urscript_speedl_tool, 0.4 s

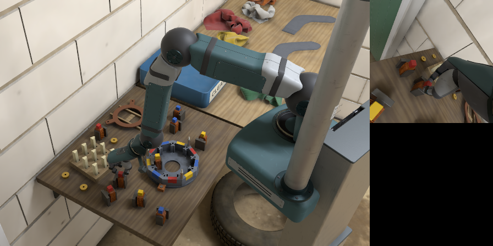R -170 1143 952, 1 100 8, -98 0 20, 4, tips 15 32 124, 16 58 125, 6 45 66. Base. Camera 1214, 3 68 73, 100 -5 0

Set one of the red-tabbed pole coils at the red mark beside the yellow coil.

speedl(in_tool([-0.002, 0.000, -0.021, 0.00, 0.00, 0.00]), a=5)
rq_move(255)
set_thumb([0.000, 0.000, 0.000])
set_index([0.000, 0.000, 0.000])
set_middle([0.000, 0.000, 0.000])
set_base([0.000, 0.000, 0.000])
